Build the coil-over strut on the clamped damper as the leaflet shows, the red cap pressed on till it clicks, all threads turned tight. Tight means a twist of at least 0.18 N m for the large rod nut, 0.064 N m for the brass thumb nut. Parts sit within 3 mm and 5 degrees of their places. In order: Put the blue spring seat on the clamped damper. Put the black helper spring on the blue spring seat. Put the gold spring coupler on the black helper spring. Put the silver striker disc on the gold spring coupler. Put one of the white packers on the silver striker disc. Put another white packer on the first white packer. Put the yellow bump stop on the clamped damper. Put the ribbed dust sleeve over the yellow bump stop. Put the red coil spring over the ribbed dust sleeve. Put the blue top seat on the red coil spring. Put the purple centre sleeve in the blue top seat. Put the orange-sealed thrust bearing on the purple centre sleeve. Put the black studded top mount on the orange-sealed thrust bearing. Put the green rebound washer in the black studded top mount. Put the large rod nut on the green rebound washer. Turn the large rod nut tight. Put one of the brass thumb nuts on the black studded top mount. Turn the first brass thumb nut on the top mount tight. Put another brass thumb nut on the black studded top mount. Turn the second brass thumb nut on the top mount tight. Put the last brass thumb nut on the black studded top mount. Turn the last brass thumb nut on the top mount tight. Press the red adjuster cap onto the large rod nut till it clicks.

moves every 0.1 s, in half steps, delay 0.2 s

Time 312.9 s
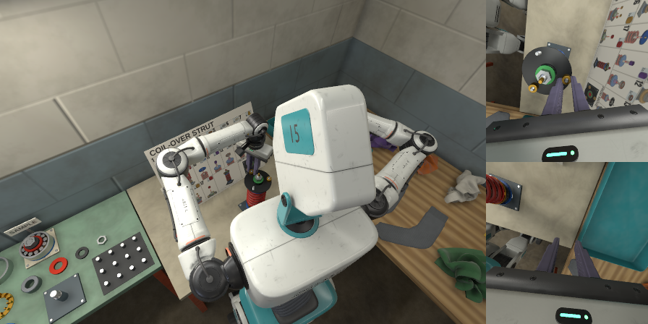C552 R586709424500600500569500572036e653654393 L517710403500600501415499553019e456641358

L499500498498500500506
hold
hold
hold
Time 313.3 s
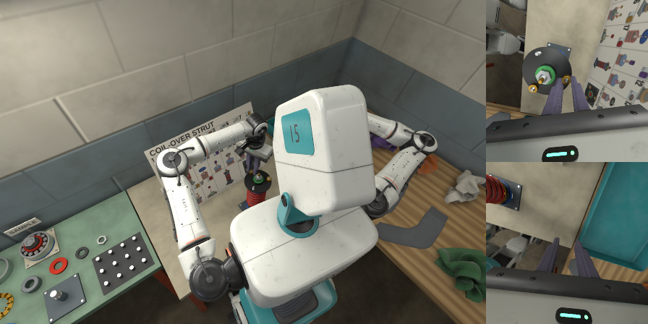C552 R586709424500600500569500572036e653654393 L517710403500600500416500554019e456642358

L500500500500500500500
L500500502500484500500
L496500507500442500500
L494500509500406500500
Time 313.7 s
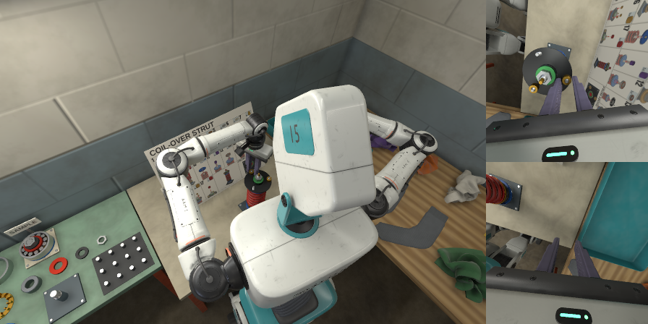C552 R586709424500600500569500572036e653654393 L517710403500600500416500554025e456642358

L492500506500392500500e503480495
L491500502500390500500
L490498498500390500500
L489500495500392500500
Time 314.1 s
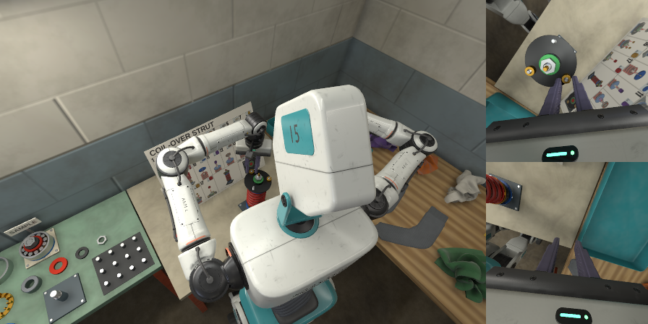C552 R586709424500600500569500572036e653655393 L516710404500600500400500497025e457639357

L489500493500392500500
L492500490500390500500e497474489
L497498489500390500500e501472490
L499500489500392500500e502474490
